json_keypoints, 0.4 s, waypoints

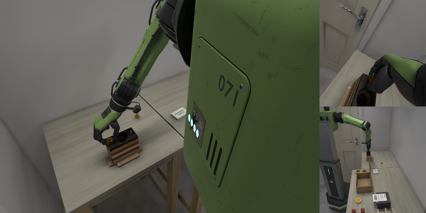R 280 -426 126, 0 0 -100, 97 23 0, 18, tips 15 30 124, 24 62 125, 6 63 124, -10 41 58. Base. Camera 195 112 686, -16 -77 -62, -98 22 -2
{"arm": {"points": [280.6, -426.8, 245.9, 262.1, -430.8, 125.9, 298.6, -422.1, 125.9], "thumb": [14.8, 29.7, 123.7], "index": [23.7, 61.6, 124.6], "middle": [6.4, 62.8, 124.2], "ring": [-10.1, 41.4, 58.4]}, "base": [0.0, 0.0, 0.000]}

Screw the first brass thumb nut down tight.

{"arm": {"points": [284.6, -425.8, 246.5, 270.0, -423.8, 126.9, 292.1, -428.6, 126.2], "thumb": [16.4, 45.5, 118.9], "index": [22.4, 54.5, 122.5], "middle": [5.4, 55.8, 122.2], "ring": [-10.1, 42.3, 56.7]}}
